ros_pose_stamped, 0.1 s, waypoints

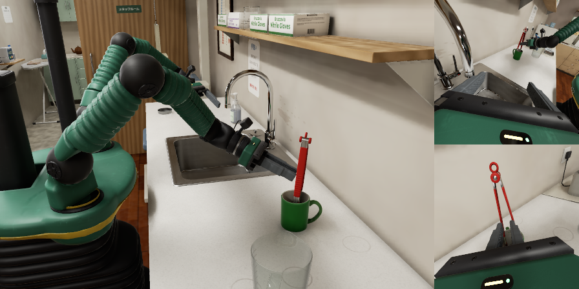R 636 -240 1076, 78 -47 -42, -51 -86 0, 19. L 497 321 1136, 38 -83 -41, -91 -42 1, 110. Base. Camera 273 -1043 1499, 18 92 -36, 98 -20 -3
right_pose: {position: {x: 0.6360, y: -0.2404, z: 1.0756}, orientation: {x: 0.812, y: -0.224, z: 0.519, w: 0.144}}
right_gripper: {position: 0.0190}
left_pose: {position: {x: 0.4967, y: 0.3214, z: 1.1359}, orientation: {x: 0.708, y: -0.449, z: 0.456, w: 0.299}}
left_gripper: {position: 0.1100}
base: {forward: 0.0000, left: 0.0000, turn_left: 0.000}

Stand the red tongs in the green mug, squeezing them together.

right_pose: {position: {x: 0.6360, y: -0.2410, z: 1.0616}, orientation: {x: 0.815, y: -0.224, z: 0.515, w: 0.143}}
left_pose: {position: {x: 0.4959, y: 0.3210, z: 1.1365}, orientation: {x: 0.708, y: -0.449, z: 0.456, w: 0.298}}
base: {forward: 0.0009, left: 0.0002, turn_left: 0.000}
